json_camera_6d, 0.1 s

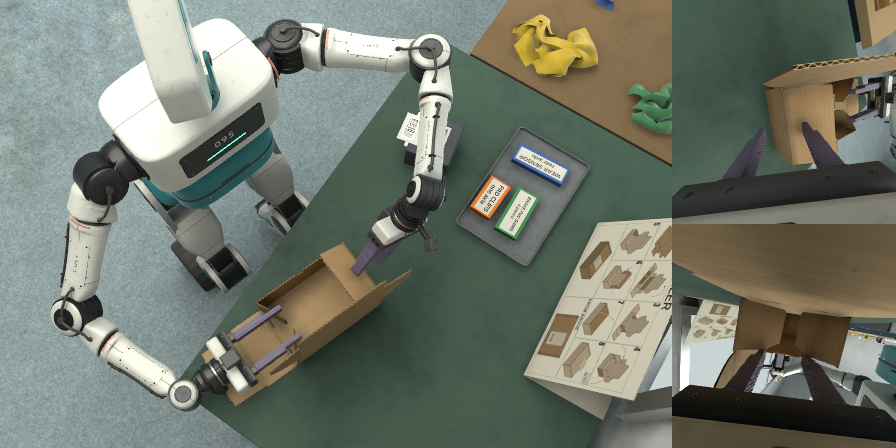R -109 220 1470, 80 -55 22, -59 -75 30, 65. L 74 88 1508, -40 58 71, -70 31 -65, 66. Base. Camera 2346, -1 -33 -94
{"right": {"position": [-0.109, 0.220, 1.470], "rotation": [-0.002, 0.374, 0.928, -0.594, -0.747, 0.299], "gripper": 0.065}, "left": {"position": [0.074, 0.088, 1.508], "rotation": [0.594, 0.755, -0.278, -0.697, 0.311, -0.646], "gripper": 0.066}, "base": [0.000, 0.000, 0.000]}

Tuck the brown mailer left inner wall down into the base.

{"right": {"position": [-0.109, 0.225, 1.484], "rotation": [-0.030, 0.382, 0.924, -0.594, -0.750, 0.291], "gripper": 0.066}, "left": {"position": [0.055, 0.104, 1.507], "rotation": [0.594, 0.758, -0.269, -0.710, 0.336, -0.620], "gripper": 0.066}, "base": [0.000, 0.000, 0.000]}
